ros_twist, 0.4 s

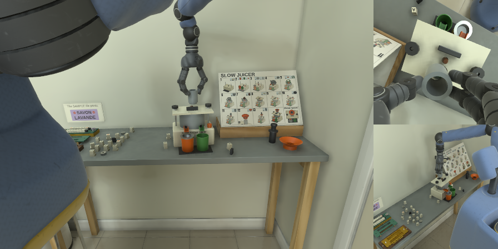R 844 -243 257, -1 -1 -100, -58 81 0, 39, tips 0 -31 176, 15 30 178, -15 31 178. Base. Camera -116 -451 426, 91 24 -33, 24 -97 -4

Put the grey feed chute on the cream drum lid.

twist: {linear: {x: -0.003, y: 0.019, z: -0.018}, angular: {x: 0.02, y: 0.01, z: -0.01}}
gripper: {position: 0.025}
thumb: {thumb_x: 0.000, thumb_y: 0.000, thumb_z: 0.000}
index: {index_x: 0.000, index_y: 0.000, index_z: 0.000}
middle: {middle_x: 0.000, middle_y: 0.000, middle_z: 0.000}
cmd_vel: {linear: {x: 0.000, y: 0.000}, angular: {z: 0.000}}
